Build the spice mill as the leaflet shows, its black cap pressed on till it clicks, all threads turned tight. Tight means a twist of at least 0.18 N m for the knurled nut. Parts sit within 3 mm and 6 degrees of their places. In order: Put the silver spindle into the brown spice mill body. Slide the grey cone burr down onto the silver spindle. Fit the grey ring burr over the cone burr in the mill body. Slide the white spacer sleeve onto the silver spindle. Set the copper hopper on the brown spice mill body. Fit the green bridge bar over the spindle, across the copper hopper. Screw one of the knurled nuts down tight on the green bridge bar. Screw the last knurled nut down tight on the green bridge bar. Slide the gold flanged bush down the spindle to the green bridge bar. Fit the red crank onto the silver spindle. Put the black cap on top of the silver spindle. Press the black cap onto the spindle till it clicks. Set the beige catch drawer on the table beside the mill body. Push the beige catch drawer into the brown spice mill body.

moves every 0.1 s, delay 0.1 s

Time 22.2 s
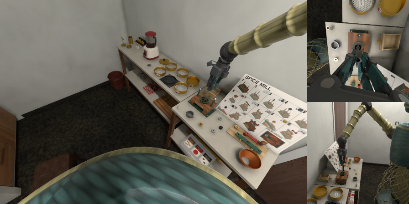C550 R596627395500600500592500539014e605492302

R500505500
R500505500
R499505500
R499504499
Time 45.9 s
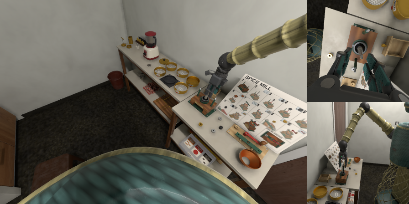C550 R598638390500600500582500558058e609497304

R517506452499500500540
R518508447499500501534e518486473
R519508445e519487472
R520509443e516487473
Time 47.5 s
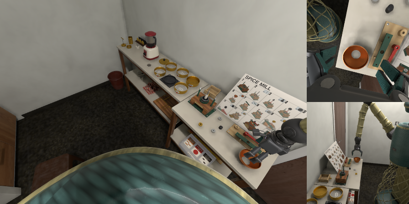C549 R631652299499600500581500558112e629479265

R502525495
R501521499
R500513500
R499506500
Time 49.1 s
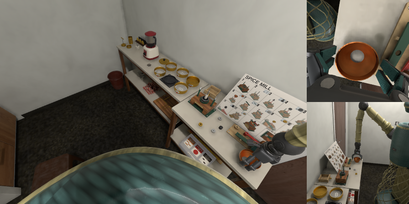C550 R634671296500600500581500558112e629493285

hold
R500500500500500500460
R500500500500500500460
R500499500500500500460
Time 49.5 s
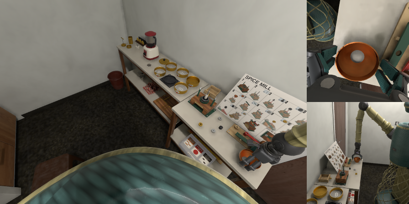C550 R634671296500600500581500558103e628493285

R500500500500500500490
R500500500500500500490
R499500500500500500490
hold
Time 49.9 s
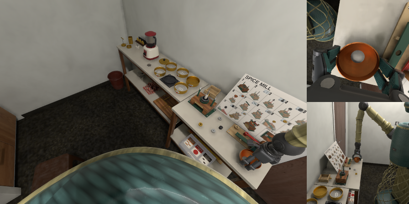C550 R634671296500600501581500558099e628493285

hold
hold
hold
hold
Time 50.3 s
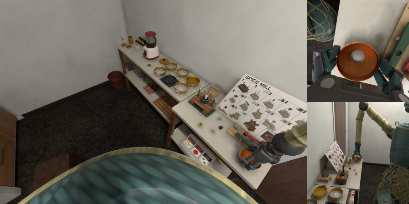C550 R634671296500600500581500558099e628493286

R500494501
R499487501
R498477504
R496468510
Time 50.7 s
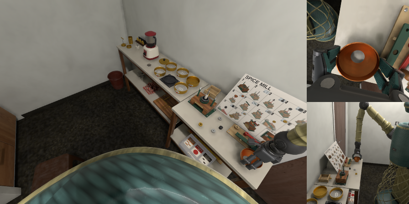C550 R633667296500600500581500558099e628491282

R491463523
R486465536
R483470546
R481475552
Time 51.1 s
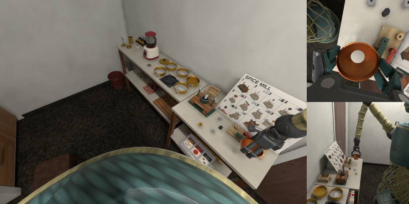C549 R629652308500600500581500558099e628481269

R480477554
R480476554e495500506
R481476553e495502508
R481476553e493502512
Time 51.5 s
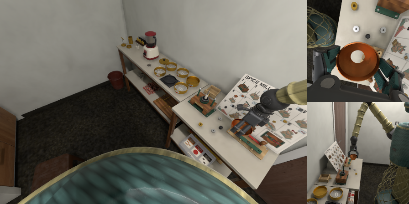C550 R620641332500600500581500558099e625479271

R480477554e491503515
R480477553e489504517
R480477553e488505519
R481476553e488506520
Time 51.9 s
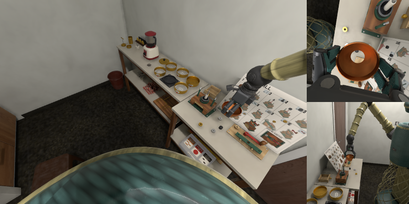C550 R611631355500600500581500558099e621480277

R481476553e487507522
R480476553e486508522
R481478551e485509523
R482480547e485509522
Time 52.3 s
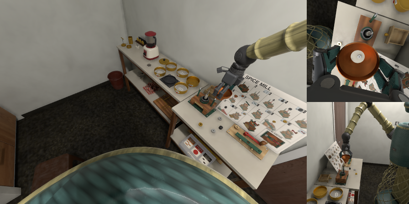C550 R603621378499600500581501558099e615483287

R486485538e488509519
R490491528e491508515
R494504517e495509513
R497517508e498511513
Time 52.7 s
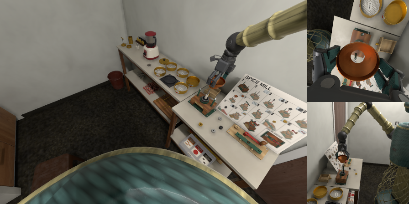C550 R597616394499600500581501558099e609487295

R499528503e500514514
R499534501e500516515
R499535500e500517515
R500535499500500499500e501518515
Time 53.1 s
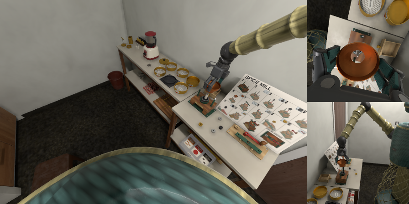C550 R596629395499600500581501558099e609493301

R501534499e501518514
R500533499e500518514
R500524500e499513510
R499513500
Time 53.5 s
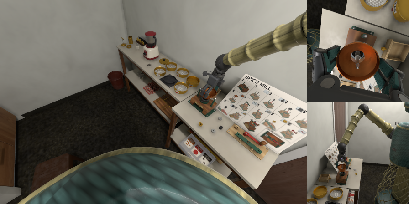C550 R596644395500600500581500558099e609501308

R499505499
hold
R500500500
hold
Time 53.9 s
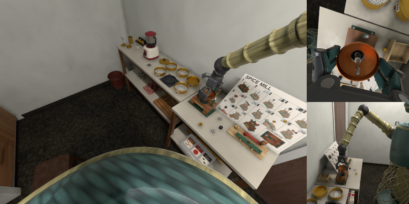C550 R596646395500600500581500558099e609503310

hold
hold
R499500500
R499502500
R500503501
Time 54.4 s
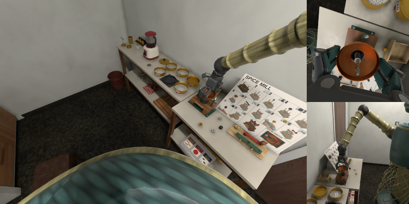C550 R596647395500600500581500558099e609504310

R500504501
R500505500
R500505499
R500505499
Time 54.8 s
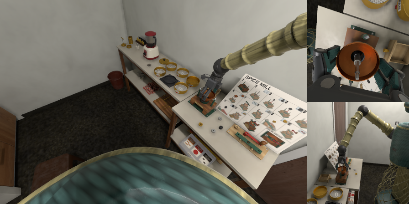C550 R596649395500600500581500558099e608505311

R499504500
hold
hold
R500500500500500500500
hold
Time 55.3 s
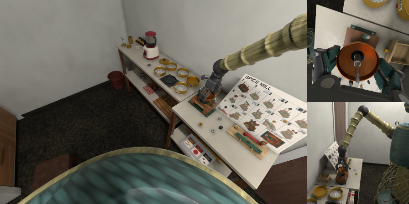C550 R596650395500600500581499558099e608506311

hold
hold
hold
R500500500500500500512
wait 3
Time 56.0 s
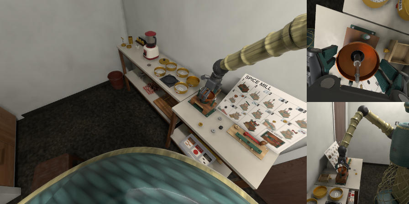C550 R596650395500600500581499558111e608506311

R499498500
R499493500
R500485498500500501500
R502475496
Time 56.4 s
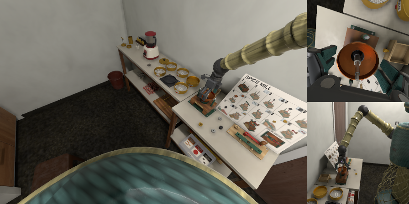C550 R596648395500600500581500558111e608505311

R507472490500500500460
R512480480500500500460
R519490470500500500460
R527500460499500500460
